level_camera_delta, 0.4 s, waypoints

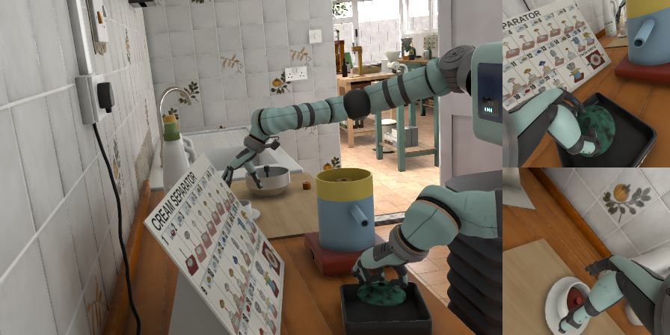R -64 396 1395, 3 100 1, -98 3 -20, 81, tips 13 -11 103, 20 88 105, 5 89 105. L 189 438 831, 14 93 34, 95 -3 -31, 17, tips 13 -19 91, 14 -60 92, 5 -38 53. Base. Camera 502, -2 23 97, 100 10 0

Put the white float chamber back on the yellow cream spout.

R480527533499508503500t500500500i501502499m500500500 L500500500500500500485t502491497i502512495m500500500
